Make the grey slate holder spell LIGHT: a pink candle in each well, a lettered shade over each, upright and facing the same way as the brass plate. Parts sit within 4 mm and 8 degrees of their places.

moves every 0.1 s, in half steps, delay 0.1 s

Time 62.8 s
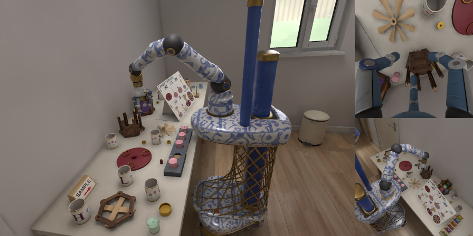C528 R434625537501600500409500459069t500458646i537521646m463521646e492531490

R453498597500506502500e451548563
R453500597500506502500e454552566
R455502596500504502500e459554575
R457508596500504502500
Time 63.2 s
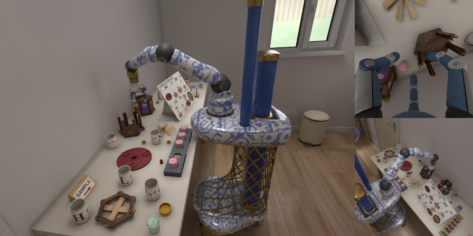C528 R424625558501600500407501463069t500458646i537521646m463521646e482543506

R458518592500506502500
R462542577
R471560559500504502500
R480566540
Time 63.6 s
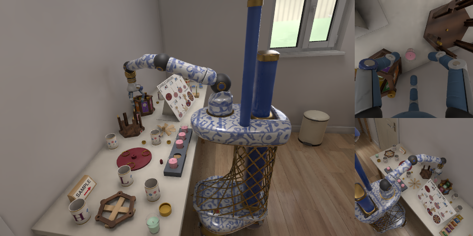C528 R416634575501600499406501466069t500458646i537521646m463521646e477558524

R486564527
R492552513
R495540505
R498528502
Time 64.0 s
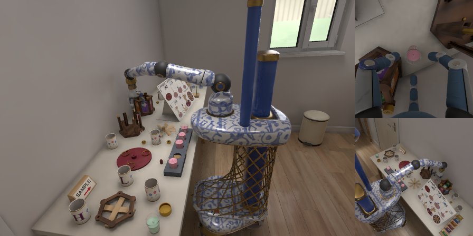C528 R414645579501600499406501466069t500458646i537521646m463521646e476567529

R498518502500502502500
R500508500
hold
hold
